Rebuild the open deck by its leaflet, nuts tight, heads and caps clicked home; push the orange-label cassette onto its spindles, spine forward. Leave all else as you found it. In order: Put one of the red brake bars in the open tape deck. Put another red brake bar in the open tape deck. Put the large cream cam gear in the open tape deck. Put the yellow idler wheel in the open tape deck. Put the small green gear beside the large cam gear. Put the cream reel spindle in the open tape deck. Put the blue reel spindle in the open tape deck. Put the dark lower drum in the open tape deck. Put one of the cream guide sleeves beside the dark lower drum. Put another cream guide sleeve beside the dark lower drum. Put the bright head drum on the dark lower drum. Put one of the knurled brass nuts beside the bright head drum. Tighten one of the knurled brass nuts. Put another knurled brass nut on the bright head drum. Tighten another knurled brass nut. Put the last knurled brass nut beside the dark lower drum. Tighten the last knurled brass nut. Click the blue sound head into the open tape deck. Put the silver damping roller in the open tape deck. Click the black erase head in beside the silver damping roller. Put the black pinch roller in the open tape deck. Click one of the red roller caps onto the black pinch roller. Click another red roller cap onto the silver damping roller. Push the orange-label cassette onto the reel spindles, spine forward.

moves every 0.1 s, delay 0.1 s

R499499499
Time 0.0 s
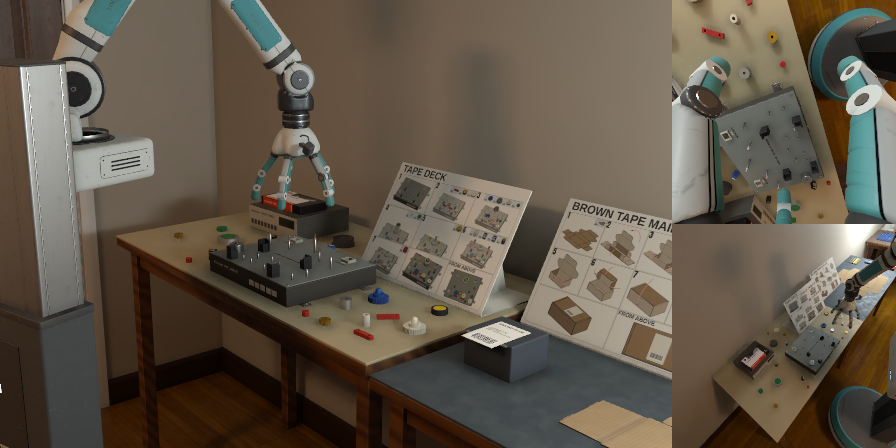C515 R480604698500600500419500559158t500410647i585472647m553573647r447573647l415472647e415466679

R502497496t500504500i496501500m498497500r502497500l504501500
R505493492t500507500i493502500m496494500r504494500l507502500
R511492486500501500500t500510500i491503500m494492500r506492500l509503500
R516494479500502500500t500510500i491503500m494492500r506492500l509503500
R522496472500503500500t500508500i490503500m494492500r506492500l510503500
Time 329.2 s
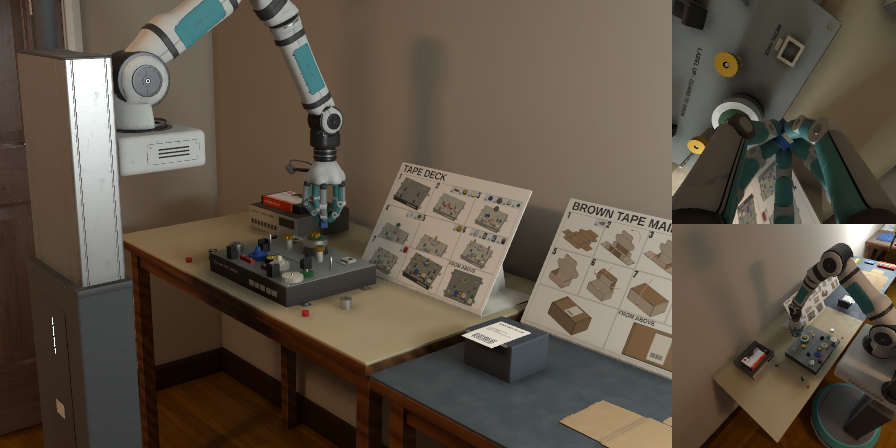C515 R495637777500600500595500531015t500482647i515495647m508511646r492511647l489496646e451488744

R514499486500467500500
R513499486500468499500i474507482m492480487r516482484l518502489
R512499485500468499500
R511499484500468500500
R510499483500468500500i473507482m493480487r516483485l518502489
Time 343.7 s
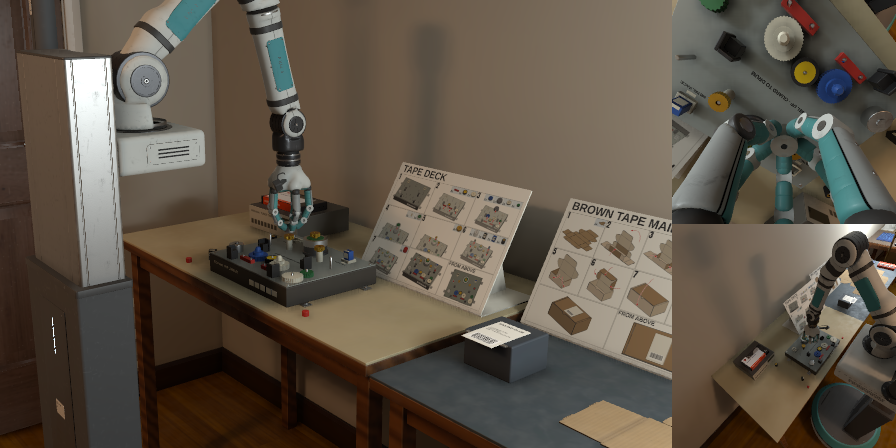C515 R471636758501600499459501591022t500482647i517494646m511516646r488517646l482495646e443477738

R480501533
R483503528
R486506523
R489508518i488506493
R492510511
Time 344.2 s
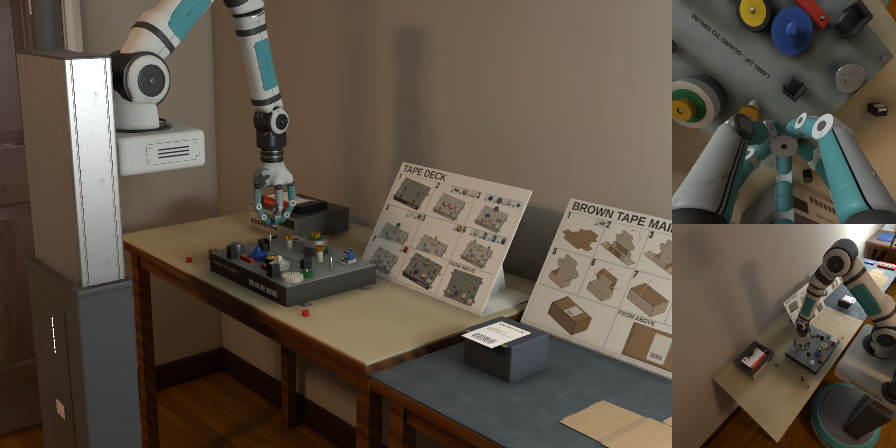C515 R460638776500600499459501591022t500482647i517494646m511516646r488517646l482495646e436480750

R496510506
R498506502
hold
hold
R500499498
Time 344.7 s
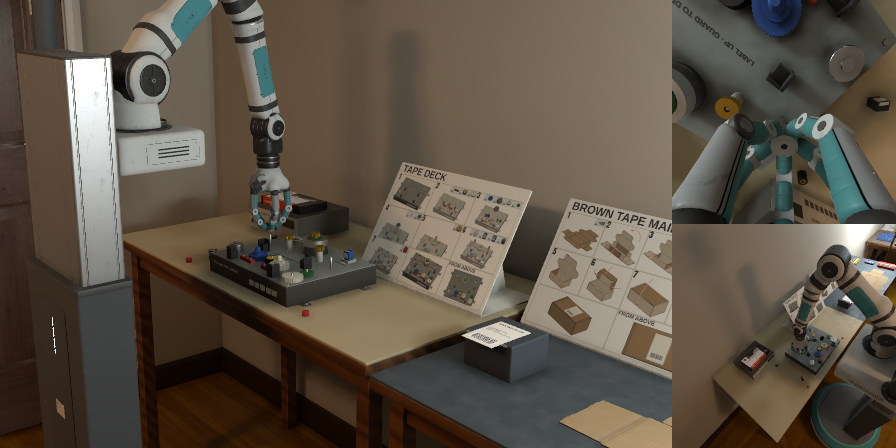C515 R458642780500600500459500591022t500483647i517495646m511516646r488517646l482495646e436483754

hold
hold
R500499498
hold
R500499498
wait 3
R501500498
R501502497
R501503498
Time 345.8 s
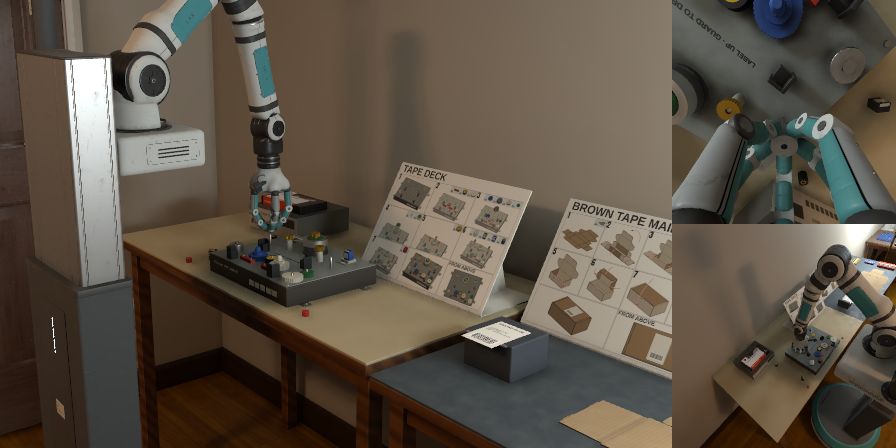C515 R458643779500600500459500591022t500483647i517495646m511516646r488517646l482495646e437483754

R500504499
R500504499
R500504499
R500505499
R500505498
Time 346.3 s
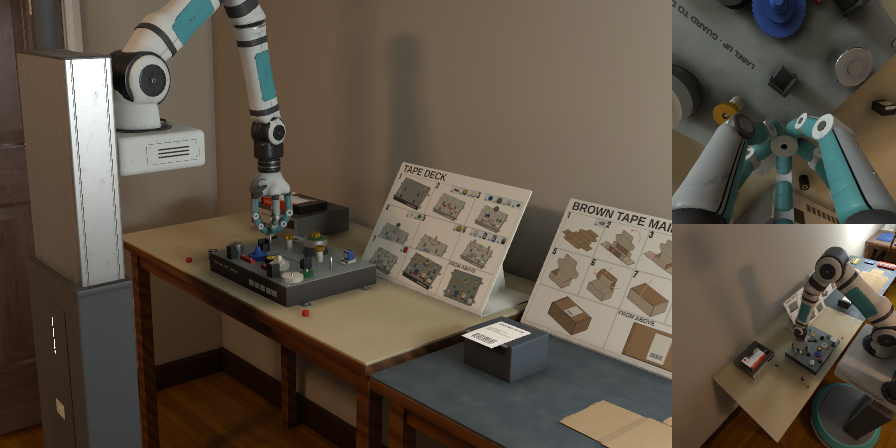C515 R458645779500600500459500591022t500483647i517495646m511516646r488517646l482495646e438485755

R500505498
R500504499
R499504499
R499505499
R500505499
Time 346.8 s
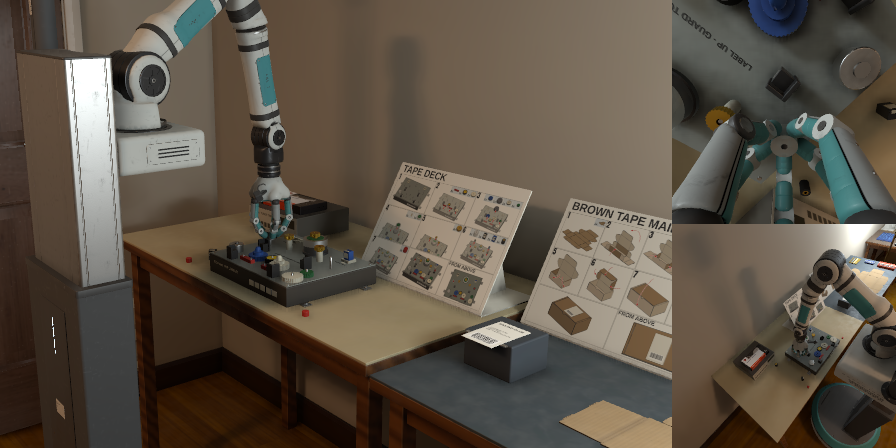C515 R458648779500600500459500591022t500483647i517495646m511516646r488517646l482495646e439488757

R500504498
R500504498
R500505499
R500505499
R500504499
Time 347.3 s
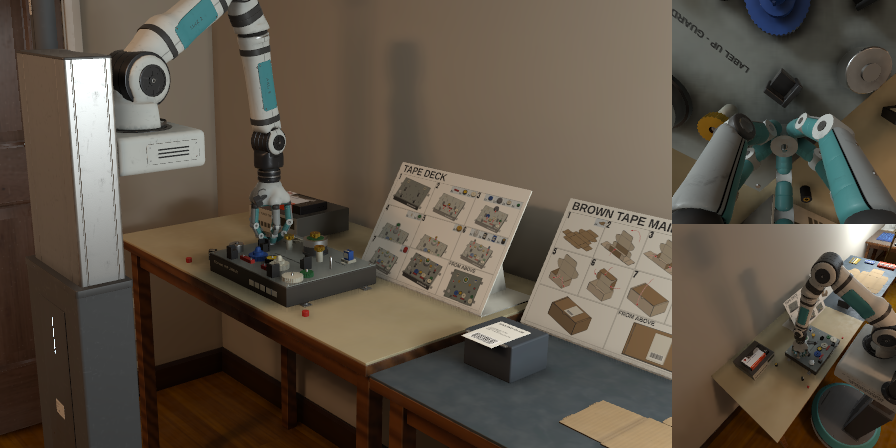C515 R458652779500600500459500591022t500483647i517495646m511516646r488517646l482495646e440491758

R500502499
hold
hold
R500499499
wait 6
Ri488504494m493488493r509488493l512504494
Rt500507496i491503496m495492495r506492495l509503496
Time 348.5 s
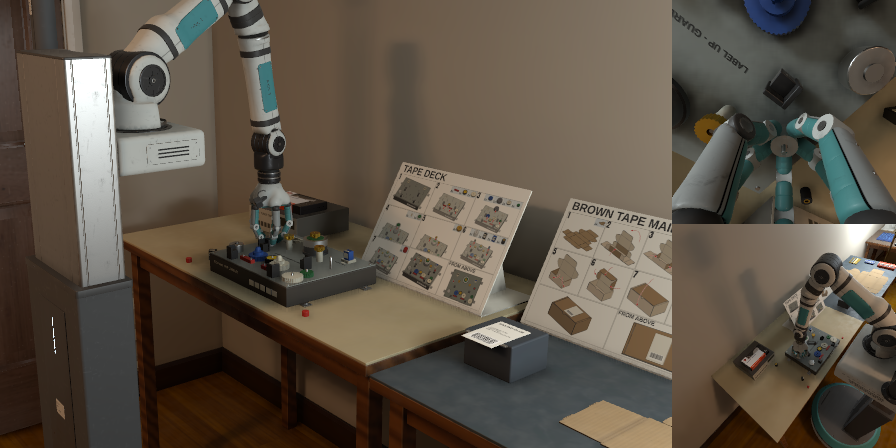C515 R458652779500600500459500591022t500483647i517495646m511516646r488517646l482495646e441491758

Rt500502499i497501499m498498499r502498499l503501499
Rt500499500i500501500m500501500r499500500l500499500
Ri501500500r499500500l499500500
Rt500499500m500501500r499500500
Ri501500499r500501499l499500499
Rt500497499i503499499m502503499r498503499l497499499
Rt500494500i505499500m503504500r497504500l495498500
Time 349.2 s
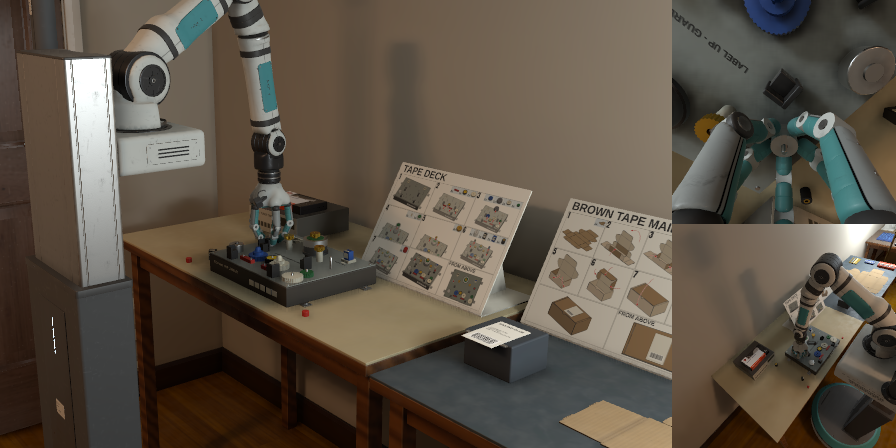C515 R458652779500600500459500591027t500480647i519494646m512518646r487519646l480494646e441491758

Rt500495500i505499500l496498500
Ri503499500m502501500r499501500
R500498499i501499500r501499500
R499493499m500499500
R498488499
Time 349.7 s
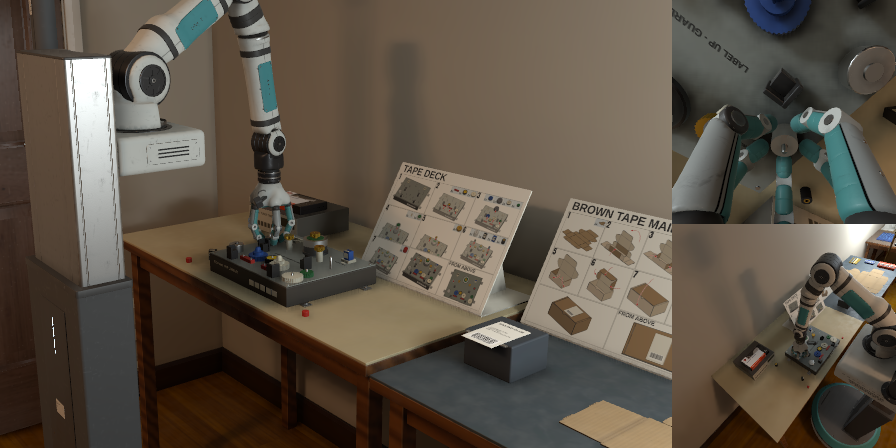C515 R458652779500600500459500591035t500475647i524492646m515520646r485521646l476492646e441491758

R496486499
R493486499500499500500
R490488500500495500500
R488490501500492500500
R485493500500490500500
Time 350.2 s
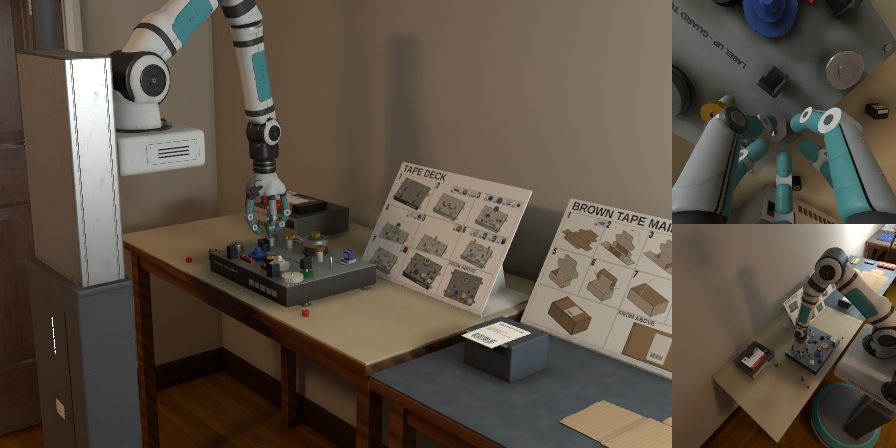C515 R455645780500600500455500589034t500475647i524492646m515520646r485520646l476492646e436485756

R484496501500488500500
R479498502500484500500
R473499503500479500500
R467499504500474501500
R464499504500471501500
